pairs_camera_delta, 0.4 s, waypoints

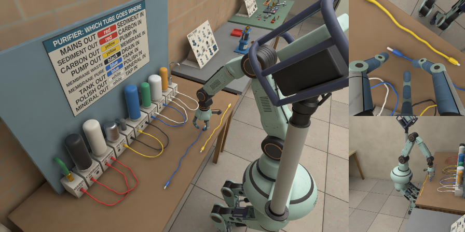R 163 63 1276, 1 72 70, -50 61 -62, 46, tips 0 -52 147, 18 11 146, -18 11 146. Base. Camera 1766, 0 -73 -68

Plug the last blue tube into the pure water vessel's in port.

position x=+4 y=+7 z=+4 rotation rx=+0.2 ry=+0.0 rz=+0.1 grip=+1 thumb thumb_x=+0 thumb_y=+0 thumb_z=+0 index index_x=+0 index_y=+0 index_z=+0 middle middle_x=+0 middle_y=+0 middle_z=+0 | base forward=+0 left=+0 turn_left=+0.0
